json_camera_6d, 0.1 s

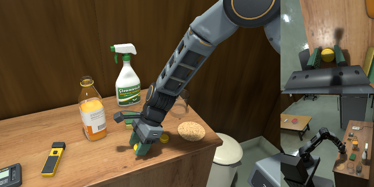R -7 172 683, -35 86 36, -41 -49 77, 40. Camera 550, -2 -83 -55
{"arm": {"position": [-0.007, 0.172, 0.683], "rotation": [-0.843, -0.129, -0.522, -0.405, -0.486, 0.774], "gripper": 0.040}}

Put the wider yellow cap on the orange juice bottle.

{"arm": {"position": [-0.010, 0.137, 0.660], "rotation": [-0.840, -0.125, -0.529, -0.414, -0.483, 0.771], "gripper": 0.001}}
